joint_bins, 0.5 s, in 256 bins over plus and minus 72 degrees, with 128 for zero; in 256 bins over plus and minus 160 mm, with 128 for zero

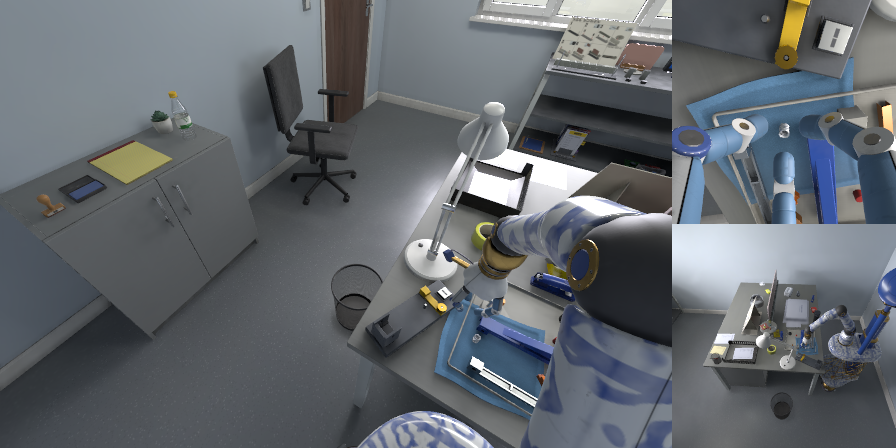R joints -20 26 -8 111 4 44 52, 475 96 124, -1 -1 -100, 73 -68 0, 29, tips 0 -23 147, 19 11 146, -20 11 146. Torso joints 478. Base. Head 31 46. Camera 9 193 764, 59 36 -72, 52 -85 0

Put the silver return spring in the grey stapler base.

138 127 138 130 121 126 84 54 128 128 128 128 128 128 128 128 128 128 128 128 128 128 128
